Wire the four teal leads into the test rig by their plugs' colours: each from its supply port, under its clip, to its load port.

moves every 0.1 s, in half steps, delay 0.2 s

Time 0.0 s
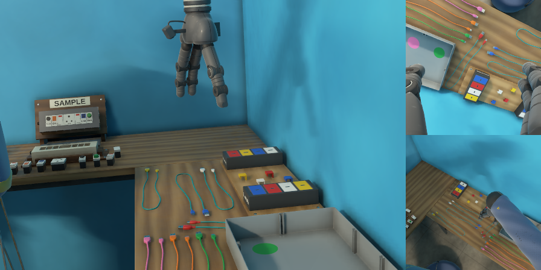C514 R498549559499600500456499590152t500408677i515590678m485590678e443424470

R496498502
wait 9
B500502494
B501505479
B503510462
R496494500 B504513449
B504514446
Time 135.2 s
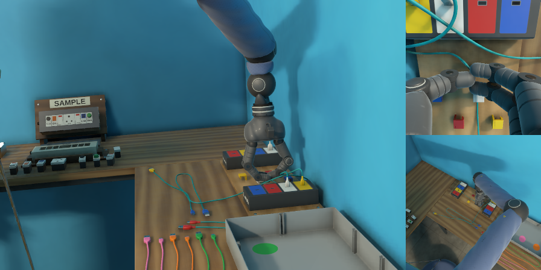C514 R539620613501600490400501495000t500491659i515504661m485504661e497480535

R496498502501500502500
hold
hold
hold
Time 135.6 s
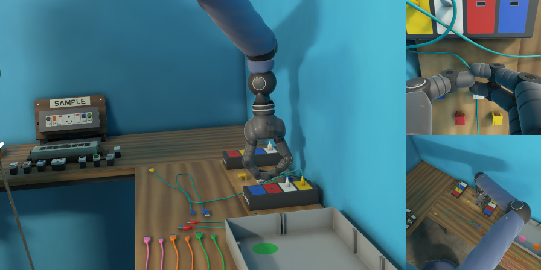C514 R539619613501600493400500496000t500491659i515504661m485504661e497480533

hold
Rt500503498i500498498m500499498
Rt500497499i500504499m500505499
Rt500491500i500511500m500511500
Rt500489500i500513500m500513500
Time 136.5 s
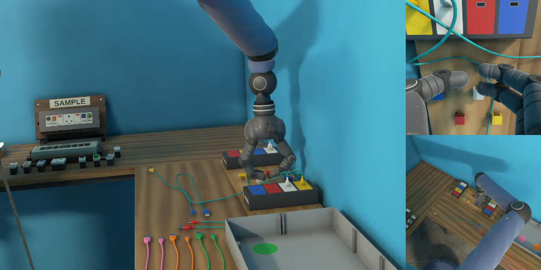C514 R539619613500600493400500496014t500481658i515517660m485517660e497480533

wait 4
R498494501
R498486501
R498474501e502484504
R496460502
R498448501500494500500
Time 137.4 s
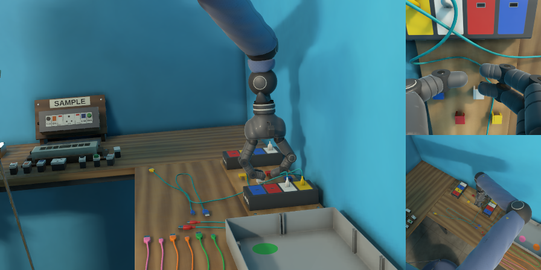C514 R539619613500600493400500496016t500480658i515518660m485518660e497480533

R496444500500484500500
R484432490501470502500
R464416474502456504500
R440418452502446504500
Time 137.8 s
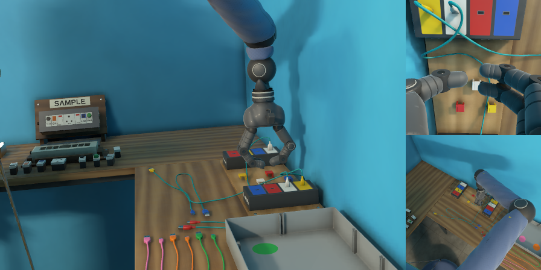C514 R538609613501600493400500490016t500480658i515518660m485518660e497473531

R419444434500442504500e488444414
R405472425501442506500e483460410
R402488422501442506500e479474407
R402498422503442505500e476484409
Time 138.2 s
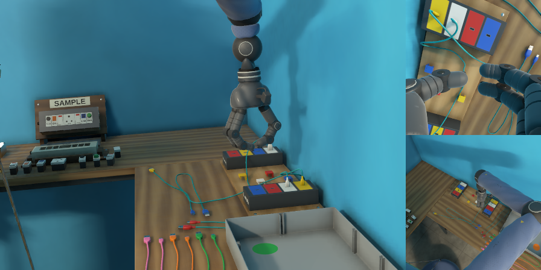C514 R527594603502600495411499455016t500480658i515518660m485518660e496459515

R401508420502442504500
R404522423502442504500
R410542429500442504500
R421564437500444504500
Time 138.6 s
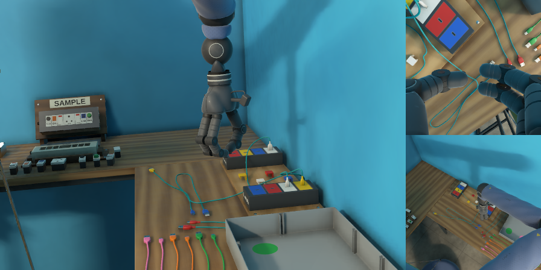C514 R507594587502600497438499422016t500480658i515518660m485518660e491454496

R436580450502446504500e487544462
R451576462501456502500e485548467
R468554476503468501500
R479532486501482502500e485548467
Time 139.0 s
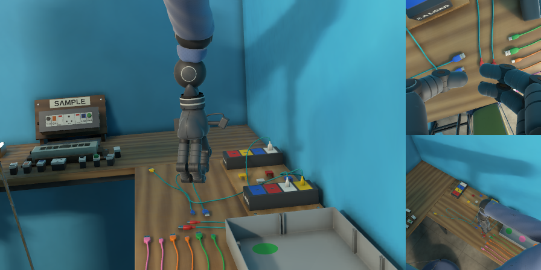C514 R491607573500600499475499403016t500480658i515518660m485518660e487460484

R494506496e489530474
hold
R496498502499500498500
hold
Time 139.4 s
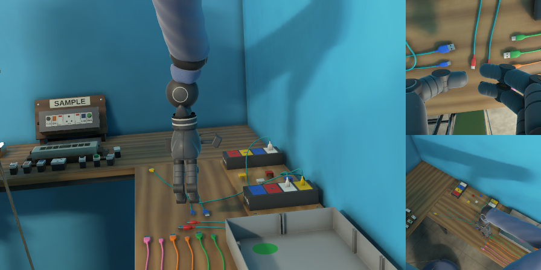C514 R487615569500600500490500400016t500480658i515518660m485518660e484469479

hold
R515514499500496500500
R534532496500492500500
R540542495500490500500
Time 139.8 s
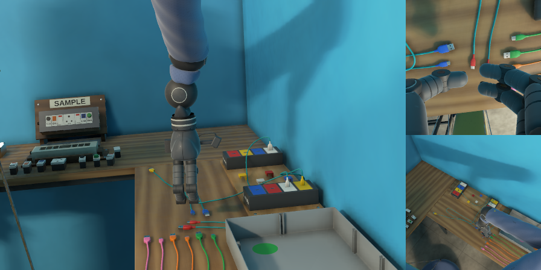C514 R486615569500600499490499400016t500480658i515518660m485518660e484469479

R538542499500492500500
R522540500
R505538502
R498528501501498497500
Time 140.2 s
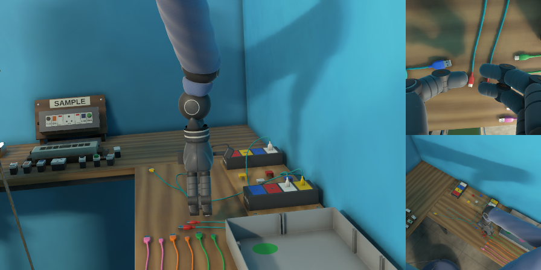C514 R493622568500600499496499400016t500480658i515518660m485518660e485473482

R498518501
R498508501
hold
Rt500500501
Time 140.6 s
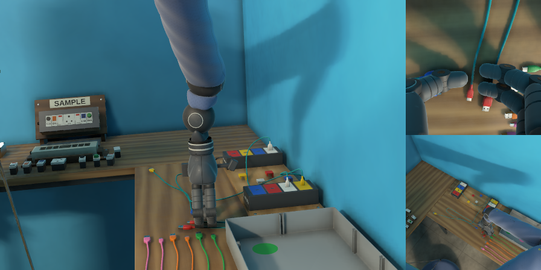C514 R495630568500600499498499400015t500480658i515518660m485518660e485478483

hold
Rm500500501
hold
R498498501t500504501i500496501m500496501
Rt500505500i500495500m500495500
Ri500495500m500495500
Rt500504500i500495500m500495500
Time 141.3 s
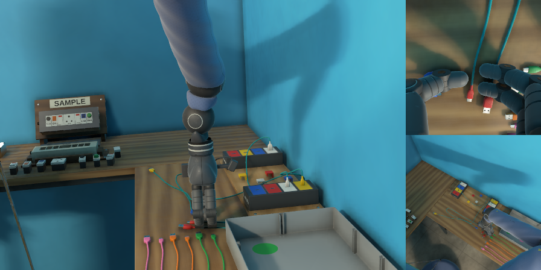C514 R495630568500600500498500400014t500481659i515517660m485518660e485478483

R496498502i500495500m500495500
Rt500503500i500495500m500495500
Rt500504500i500495500m500495500
Rt500504500i500495500m500495500
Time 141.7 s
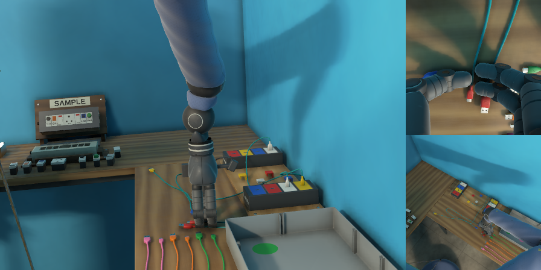C514 R495630568500600500498500400002t500487658i515511660m485512660e485478483

Rt500504500i500495500m500495500
Rt500504500i500495500m500501500
Rt500505500
Rm500502500
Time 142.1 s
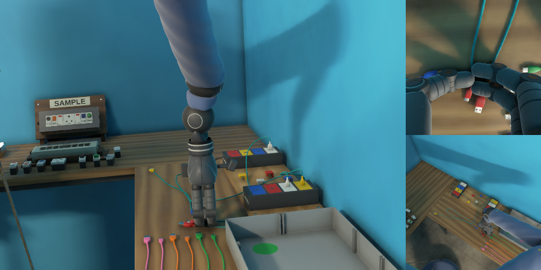C514 R495630568501600500498500400000t500490659i515506661m485507660e485478483

Rt500501499i500498499m500499500
Rt500502497i500496497m500496499
Rt500503497i500495497
hold
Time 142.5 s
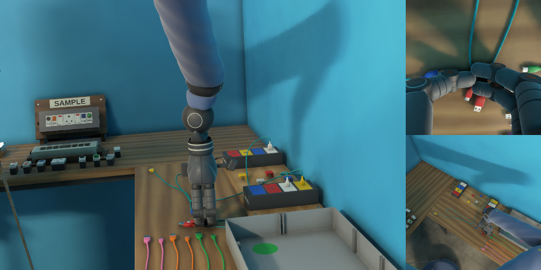C514 R495630568501600500498500400000t500492660i515506662m485509660e485478483

hold
hold
R498494501e502494504
R498486501
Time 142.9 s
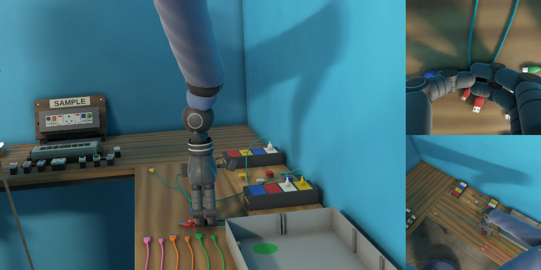C514 R495630568501600500498500400000t500491659i515505661m485506659e485478483

R497478504m500498499
R496474502
R496468502t500505497i500495497
R498464501m500497498
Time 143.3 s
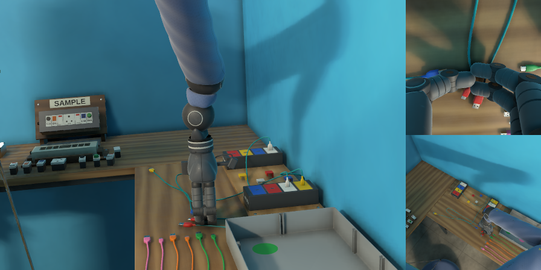C514 R495629568501600500498500400000t500491659i515505661m485506660e486476483

R498476501i500494497
hold
R496498502
hold
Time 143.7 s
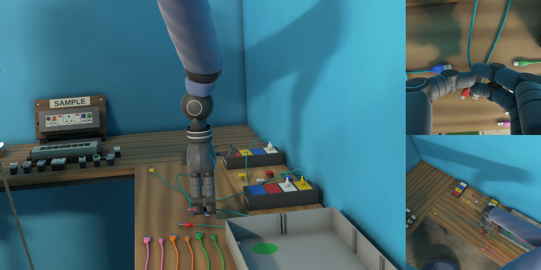C514 R495623568501600500498500400000t500491659i515505661m485506659e485472481

hold
hold
hold
R496496502
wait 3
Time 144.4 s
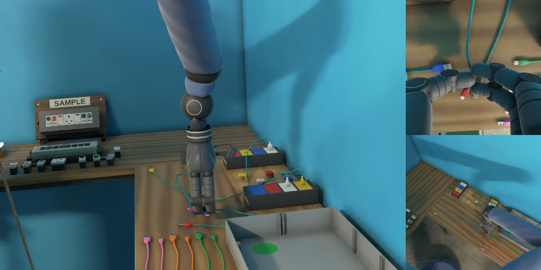C514 R495623568501600500498500400000t500491659i515505661m485506659e485472481

R501474502t500507496i500493496m500495498
R502454504503506501500t500508494i500492495m500494497
R505448506510532502500
R507456505518560504500e467498436
R511462503524574508500t500508495e456508424
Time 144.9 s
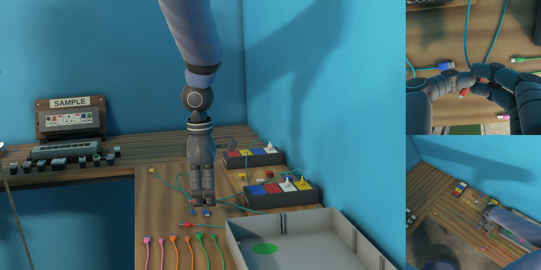C514 R496617569500600501494501400000t500492659i515504661m485505659e484470480

R513464504525578510500e453514421
R517466507525580514500e453516425
R517468511525578519500
R522468513526578520500
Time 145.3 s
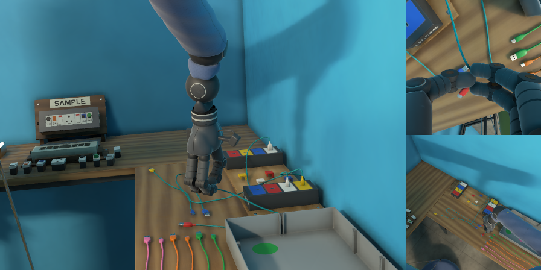C514 R499609570499598518442514419000t500492659i515504661m485505659e476470465

R522474511526576525500
R522474511526574529500e459524451
R524474512525574532500e463522458
R527476513524574535500e469520466
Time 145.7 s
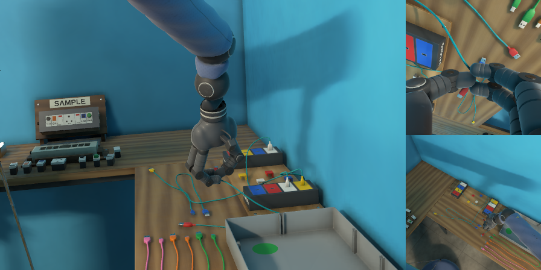C514 R504603573498593536406511466000t500492659i515504660m485505659e468474453

R525478514525570539500
R525480514525568541500
R528480515525568544500
R528482515525566548500
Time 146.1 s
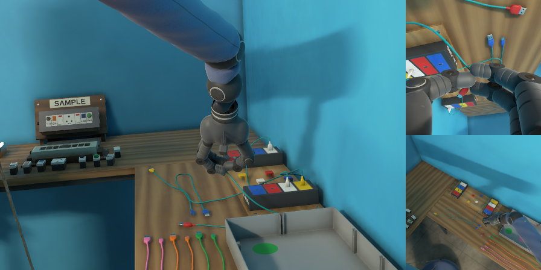C514 R509598576497585553403485518000t500492659i515504660m485505659e461478446

R528484515525562553500
R529486517526560554500
R530488518524558555500e486532494
R529490517523554558500
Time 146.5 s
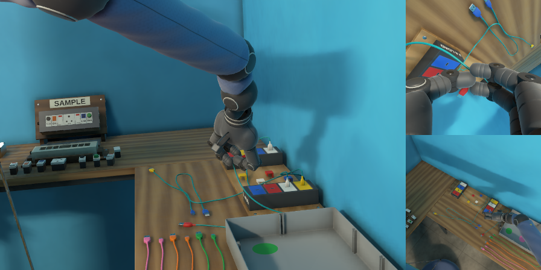C514 R515595579497575566428452551000t500492659i515504660m485505659e456485442

R530490518525552561500
R529494517524550564500
R530494518523546567500t500508495
R531494518524542569500
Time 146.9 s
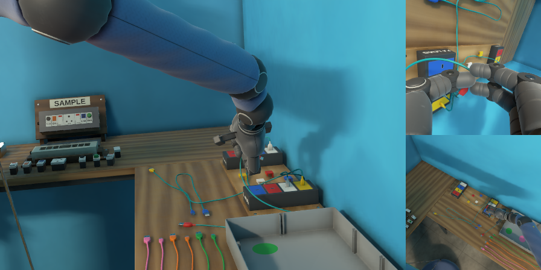C514 R523592583496559580487420558000t500492659i515504660m485505659e454493441

R532496519522540570500e498554519
R531498518523538571500e497556520
R531496520524534573500
R529498517521528572500
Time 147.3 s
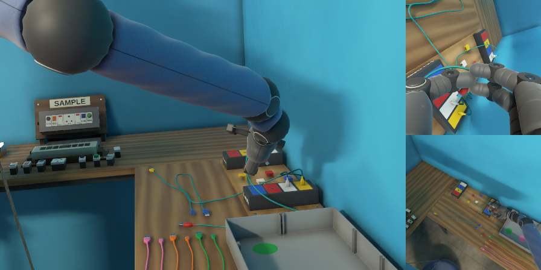C514 R529592586495545589538419544000t500492659i515504660m485505659e453503444

R527498518519524569500
R519500515516518553500
R510500511511512535500i500493496
R505496504506506515500
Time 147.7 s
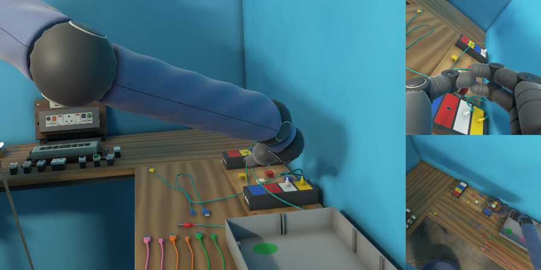C514 R537591591495527596585451518000t500492659i515503660m485505659e452516449

R501496502502502504500
hold
hold
R496524497507496492500
R496548493511492483500
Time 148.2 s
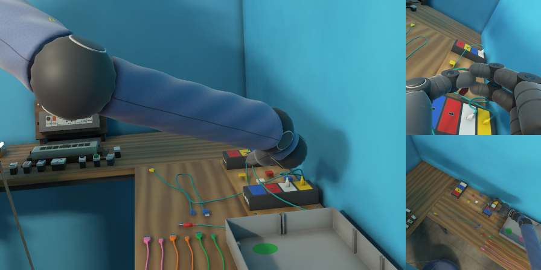C514 R538591591496523597591460513000t500492659i515503660m485505659e451521451

R496558493513492482500
R498550496510494484500
R498536505506496490500
R498522510
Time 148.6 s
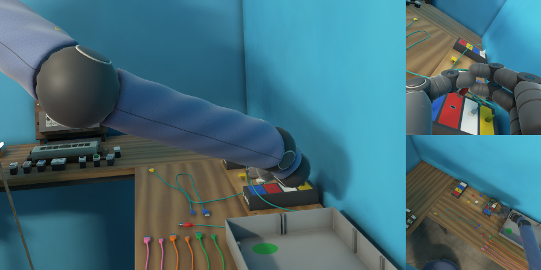C514 R538599590493517598586451514000t500492659i515503660m485505659e452526455

R498510510
R498502505
hold
R497498499
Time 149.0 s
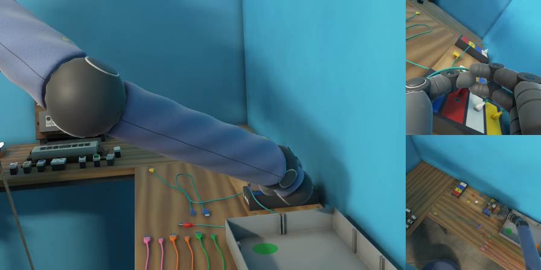C514 R538605591492514599584447514000t500492659i515503660m485505659e453529459

hold
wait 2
R500498500
R499500498
R499500498
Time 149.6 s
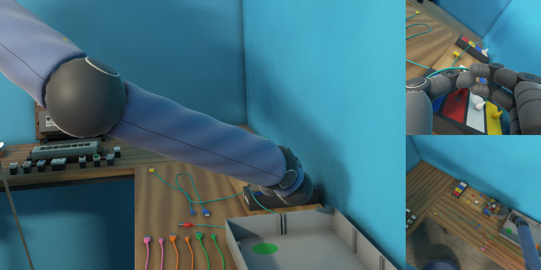C514 R538606591492514599584447514000t500492659i515503660m485505659e453529459

hold
hold
hold
R496500502
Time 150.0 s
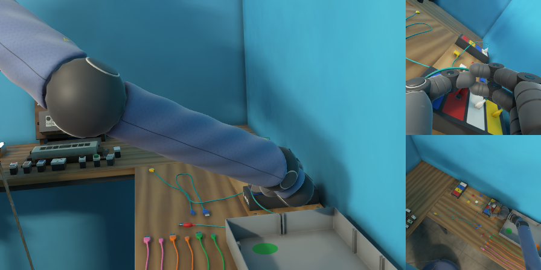C514 R539606591492514599584447514000t500492659i515503660m485505659e453529460

R496502502
R496502500
R497502499
hold
hold
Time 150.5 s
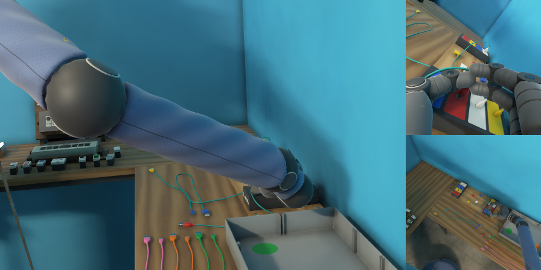C514 R538607590492514599584447514000t500492659i515503660m485505659e453530460

Rt500506496i500495497m500496498
Rt500504498i500497498m500498499
Rt500503498
hold
Rt500504498
R497500499t500504497i500496498
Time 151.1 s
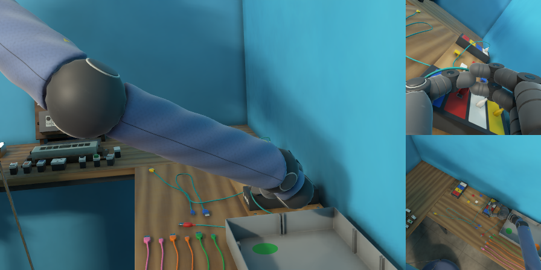C514 R539607590492514599584447514000t500492659i515503660m485506660e453530460

Rt500505497m500497499
R497500499i500495497m500496498e506496504
R497498499t500505496
R497498499t500504497m500497498
Rt500503498i500497498m500498499
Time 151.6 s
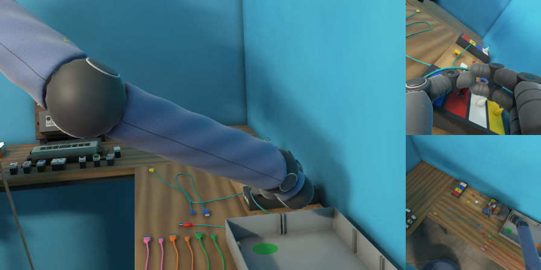C514 R539607590492514599584447514000t500493659i515504660m485506660e453529460

Ri500496498m500497499
Rt500504497
Rm500496498
Rm500497498
Rt500503498i500497498m500498499
R497502499491500500500
R498504496481500498500i500496498m500497499
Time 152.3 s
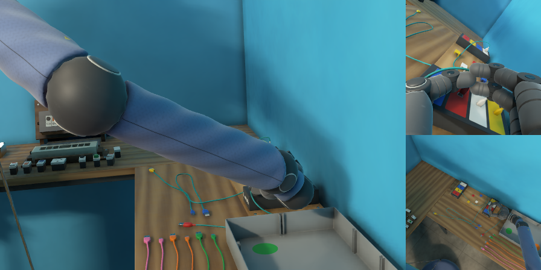C514 R538607590492514599584447514000t500493659i515504660m485506660e454529460

R498506496481500498500
R495512498484500499500m500496498
R493520499488500499500t500504497
R491524500
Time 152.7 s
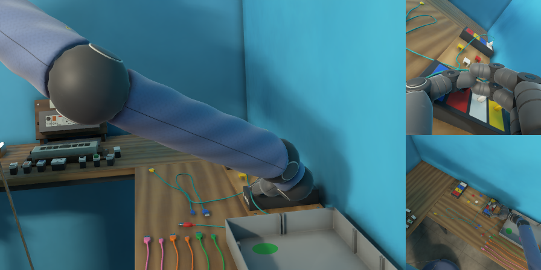C514 R539608589493524597583448519000t500493659i515504660m485508661e455524458

R490528498t500502498i500497498
R493530499m500493496
R496528500
R497526504
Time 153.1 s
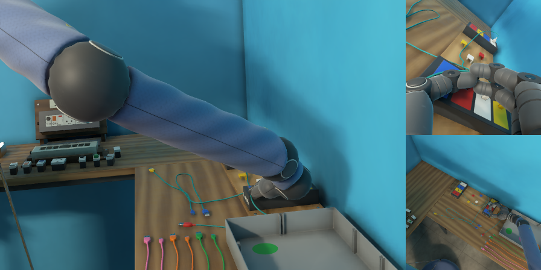C514 R538611589493527596582448521000t500494658i515504660m485511662e456524458

R495526503
R492526502
R492526497t500502499i500495498m500491496
R495526494
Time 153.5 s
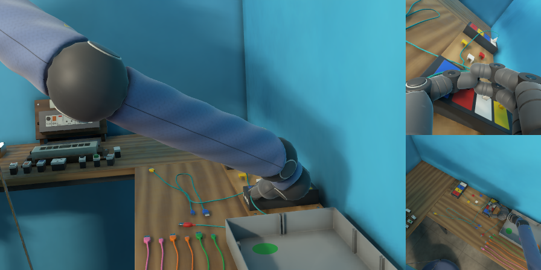C514 R538611589493528596582447521000t500494657i515504660m485512661e456524459

R497526495t500503499i500494498m500489496
R501524497
Rt500504498i500493497
R498526501
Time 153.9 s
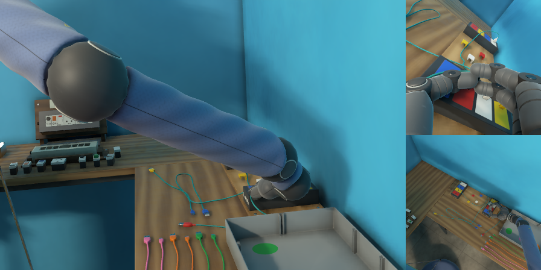C514 R538611589493528596582447521000t500495657i515505660m485512662e456524459

Rt500505497i500492496m500488495
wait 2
R497518499t500506496i500491496m500487494
R497510499
R496502500
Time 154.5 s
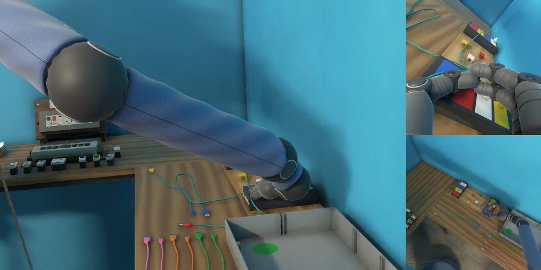C514 R538611589493528596582447521000t500495657i515504660m485512662e456524459

R496494500t500508495i500491495m500486493
hold
Rt500509494i500490494
Rm500488493
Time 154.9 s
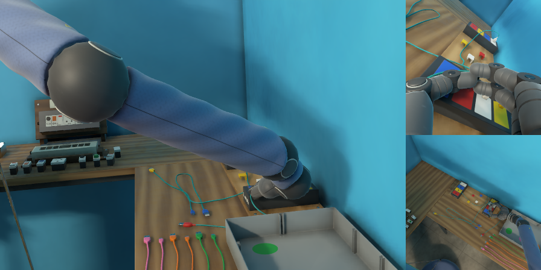C514 R538611589493528596583448521000t500494658i515504661m485510662e456524458

Rt500510493i500489493m500487492
R494498501
Rt500504496i500495496m500493495
Rt500494499i500506498m500503497
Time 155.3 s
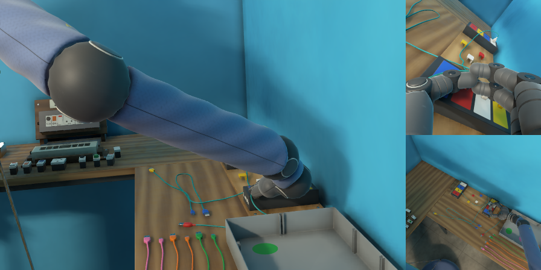C514 R538610589493528596583448521000t500494658i515504661m485508662e455523457

Rt500487500i500514499m500509498
Rt500486502i500516501m500510499
Rt500486503i500516502m500508500
Rt500495502i500506501m500504501
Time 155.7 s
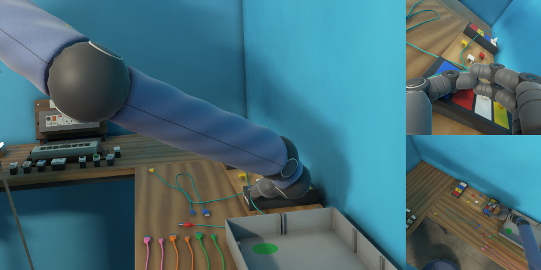C514 R538610589493528596583448521000t500491656i515506658m485512660e455523457

Ri500501500m500501500
hold
hold
Ri500499500
